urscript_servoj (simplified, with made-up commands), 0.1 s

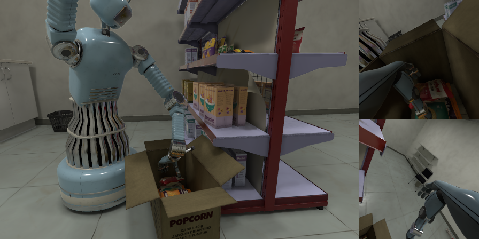R joints 170 41 -60 70 -99 115 -119, 570 40 1098, 0 0 -100, 100 0 0, 108, tips 16 23 126, 25 155 127, 7 155 127, -11 156 122, -28 156 103. L joints 60 33 -66 61 64 -91 -144, 411 215 184, 18 15 -97, 97 -20 15, 108, tips 16 -23 126, 25 -155 127, 6 -155 127, -11 -156 122, -28 -156 103. Torso joints 24. Camera 1115 -468 731, -66 71 -24, 73 68 -2
right: servoj([2.9592, 0.7183, -1.0477, 1.2283, -1.7309, 2.0107, -2.0706])
right: rq_move(0)
right: set_thumb([0.016, 0.023, 0.126])
right: set_index([0.025, 0.155, 0.127])
right: set_middle([0.007, 0.155, 0.127])
right: set_ring([-0.011, 0.156, 0.122])
right: set_little([-0.028, 0.156, 0.103])
left: servoj([1.0519, 0.5813, -1.1490, 1.0655, 1.1196, -1.5859, -2.5087])
left: rq_move(0)
left: set_thumb([0.016, -0.023, 0.126])
left: set_index([0.025, -0.155, 0.127])
left: set_middle([0.006, -0.155, 0.127])
left: set_ring([-0.011, -0.156, 0.122])
left: set_little([-0.028, -0.156, 0.103])
set_torso([0.024])

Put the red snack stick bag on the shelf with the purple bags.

left: servoj([1.0485, 0.4996, -1.1759, 0.9004, 1.0762, -1.5041, -2.5743])
